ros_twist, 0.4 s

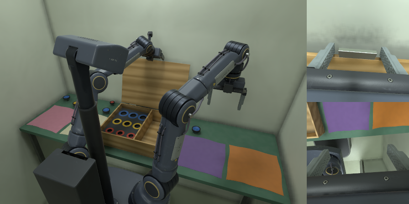R 342 -383 388, 0 0 -100, 0 -100 0, 110. L 691 41 419, 82 0 -57, 0 -100 0, 87. Base. Camera -417 -340 846, 79 28 -54, 34 -94 0

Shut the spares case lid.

right_twist: {linear: {x: 0.000, y: 0.000, z: 0.000}, angular: {x: 0.00, y: 0.00, z: 0.00}}
right_gripper: {position: 0.110}
left_twist: {linear: {x: 0.000, y: 0.000, z: 0.001}, angular: {x: 0.00, y: 0.01, z: 0.00}}
left_gripper: {position: 0.077}
cmd_vel: {linear: {x: 0.000, y: 0.000}, angular: {z: 0.000}}
